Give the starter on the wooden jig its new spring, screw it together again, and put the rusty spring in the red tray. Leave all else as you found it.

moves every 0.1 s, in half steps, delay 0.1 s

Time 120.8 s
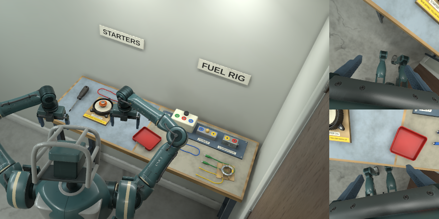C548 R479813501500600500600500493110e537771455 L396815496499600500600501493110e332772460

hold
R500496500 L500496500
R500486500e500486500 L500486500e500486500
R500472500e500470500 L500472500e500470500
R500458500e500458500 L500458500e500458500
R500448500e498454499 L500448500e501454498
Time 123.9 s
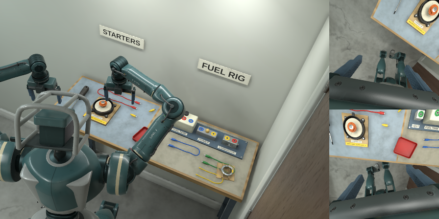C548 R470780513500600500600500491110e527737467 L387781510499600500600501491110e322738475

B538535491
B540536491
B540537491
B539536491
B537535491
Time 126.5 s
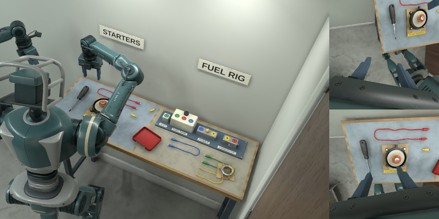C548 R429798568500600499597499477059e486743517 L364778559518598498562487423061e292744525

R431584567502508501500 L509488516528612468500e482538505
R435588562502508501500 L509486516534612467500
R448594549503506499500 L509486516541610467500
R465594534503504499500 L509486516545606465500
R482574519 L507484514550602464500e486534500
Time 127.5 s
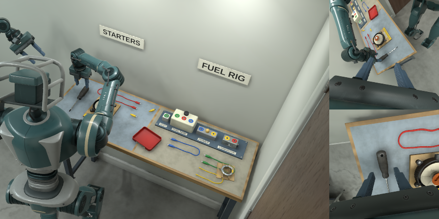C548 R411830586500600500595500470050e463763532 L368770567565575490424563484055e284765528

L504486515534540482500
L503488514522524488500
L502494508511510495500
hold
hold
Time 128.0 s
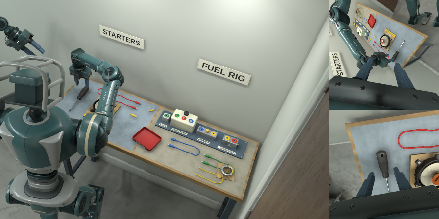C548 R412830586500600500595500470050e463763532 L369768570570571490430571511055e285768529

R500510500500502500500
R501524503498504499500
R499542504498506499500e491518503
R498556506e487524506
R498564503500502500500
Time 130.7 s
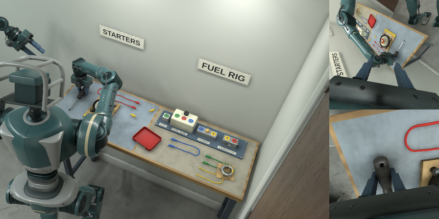C548 R411845587500600500594500467033e461770534 L369768570570571490430571510055e285768529

R498452499499508502500
R498460496499516502500
R496464495499528504500
R493466493499544509500
R491466489498560511500
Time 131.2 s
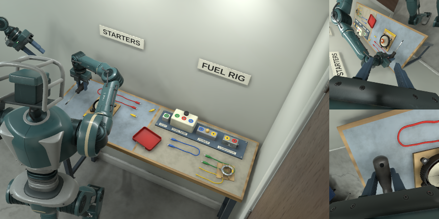C548 R411834586498600500588502453033e463764533 L369768570570571490430571510055e285768529

R489468488494576513500e516472491
R489468488490590515500e517470489
R487468487486602517500
R488468485483608518500
R487468484479614517500
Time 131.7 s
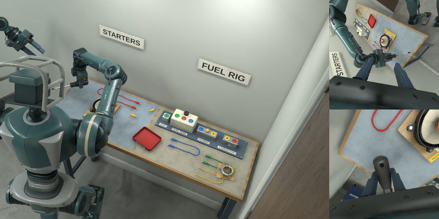C548 R408826582484599499528504404033e468757530 L369768570570571490430571510055e285768529

R487470484475612517500e520470484
R485468483472612517500e518466483
R485468483469610518500e517466482
R485468483463610519500e515468481
R486470481459608518500
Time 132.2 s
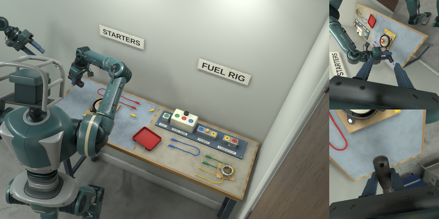C548 R404818578470595499444482419033e472750527 L369768570570571490430571510055e285768529

R486468481457606517500
R484470480453604517500
R485470483450602517500
R485470483446600517500
R485468483441600516500e500464478
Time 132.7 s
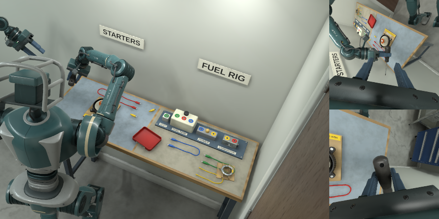C548 R400811574454589499412454510033e475742522 L369768570570571490430571510055e285768529

R486468481440596515500
R486468481440592515500 L501502498
R488468482442582515500 L511508491500492500500
R487468484448568513500 L525516481500482500500
R488468482457554510500e507484486 L543532471500478500500
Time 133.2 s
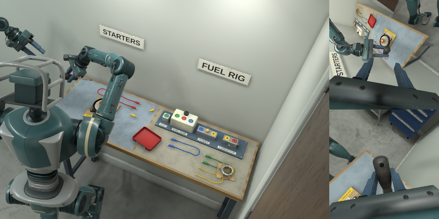C548 R396802569439579498469478592033e476733515 L371769569570571492430571508055e284768528

R488470482466542508500e509488487 L555544472498478499500
R493472486477528506500e506488487 L553542482498486499500
R493476488485516504500e501488488 L539536495
R496486492493506500500e499492494 L526526501
L519520501
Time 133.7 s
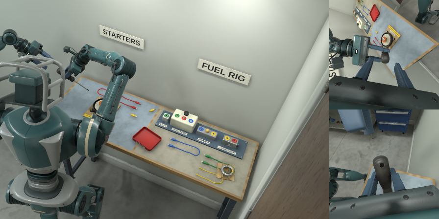C548 R394795565434575498497500600033e477730512 L382779564571571501429571498055e284770528

R498500499500500500500
R500500500 L504504501
hold
L500500500
B499499499
B497495495
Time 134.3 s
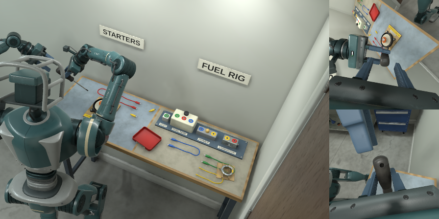C548 R394794565434575498498500600033e477730512 L384781564571571501429571499055e285770529

B493488486
B488480476
B484473468
B482470464
B482469463
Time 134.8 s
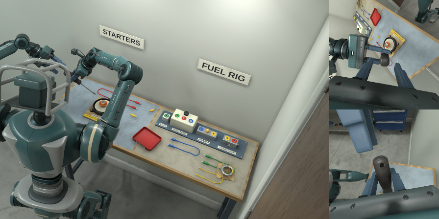C548 R410794558434575503505500600033e491730496 L401781558571571496430571504055e301770530

B483472466
B486477471
B490485480
B496493491
hold
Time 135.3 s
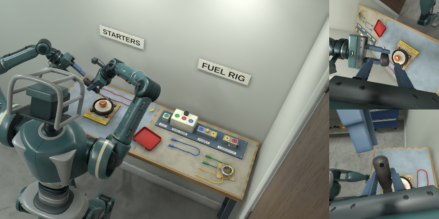C548 R431794546434575510515500599033e503730480 L422780547570571489430571511055e317770530

hold
hold
hold
hold
hold
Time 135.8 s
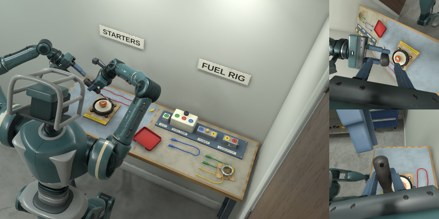C548 R431794546435575510515500599033e504730480 L422780547570571489430571511055e317770530

L508508503
L516518506
L524530507499500502500
L532538507
L534538503497500501500
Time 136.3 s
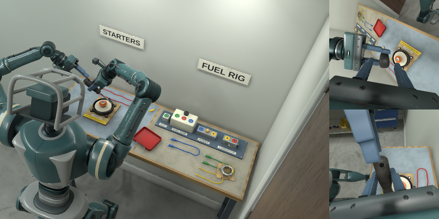C548 R431794546435575510515500599033e504730480 L425785548569571488430570511055e319771532

L534536499
L532534495
L530532494
L526526498
L521520497
